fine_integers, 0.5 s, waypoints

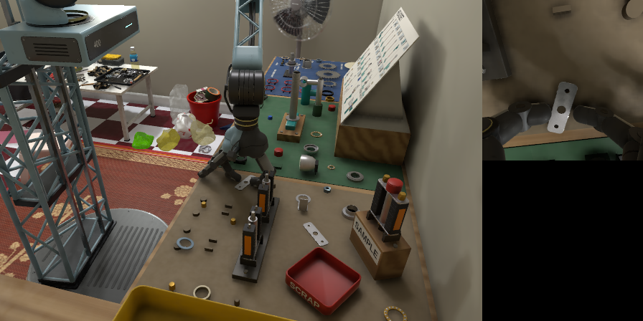R 551 -102 765, 0 0 -100, -95 32 0, 26, tips 0 -26 157, 30 122 159, 0 23 159, -30 124 157. Base. Camera 634 -916 1359, -10 84 -54, 99 12 0
55116,-10180,76463,18281,-25533,37,2648,0,-2632,15714,3034,12219,15927,0,2345,15921,-3034,12430,15690,0,0,0

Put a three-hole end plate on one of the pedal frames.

55109,-10160,76266,18276,-25541,30,1547,0,-2091,15844,3034,12501,15651,0,1679,16047,-3034,12391,15737,5,0,0
